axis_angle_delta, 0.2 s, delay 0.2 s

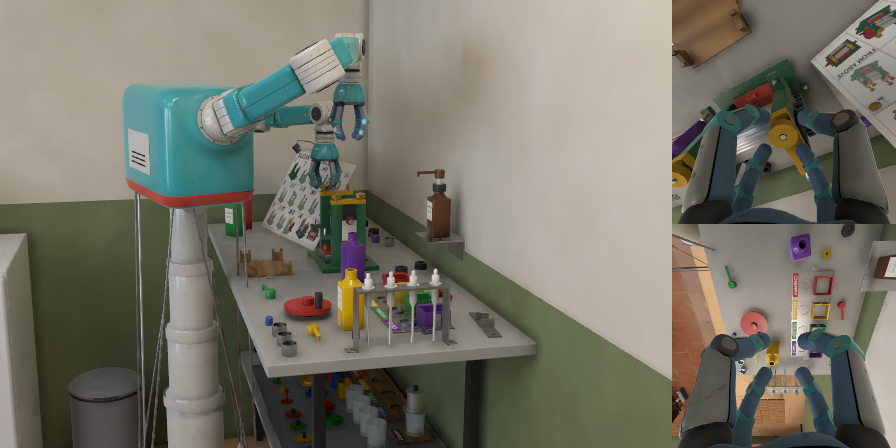R 306 -351 418, -1 0 -100, 48 -88 0, 41, tips 0 -27 124, 27 0 123, 0 27 123, -27 0 123. L 450 51 224, 0 1 -100, -5 100 1, 41, tips 0 27 123, 27 0 123, 0 -28 123, -27 0 123. Base. Camera -753 -2230 646, 47 86 -21, 88 -48 0

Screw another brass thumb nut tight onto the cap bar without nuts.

right position: 0.0 0.0 0.0; gripper: 4.1; thumb: 0.0 -0.1 0.0; index: -0.1 0.0 0.1; middle: 0.0 0.0 0.0; ring: -0.1 0.0 0.0
left position: 0.0 0.0 0.0; rotation: 0.03 0.11 -0.99 0.6; gripper: 3.3; thumb: 0.0 -0.5 0.0; index: -0.6 0.0 0.0; middle: 0.0 0.5 0.0; ring: 0.5 0.0 0.0
base: 0.0 0.0 0.0
